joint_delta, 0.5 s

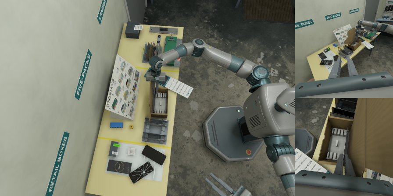R joints 90 39 -73 71 -78 90 -49, 738 -244 84, 8 40 -92, 99 -14 2, 6. L joints 2 105 33 113 -44 56 -18, 511 338 368, 56 -66 -50, -76 -65 0, 22. Torso joints 503. Base. Camera 734 263 1360, 5 -34 -94, -100 6 -7

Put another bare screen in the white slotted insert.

R524508506524504511558502 B500500500
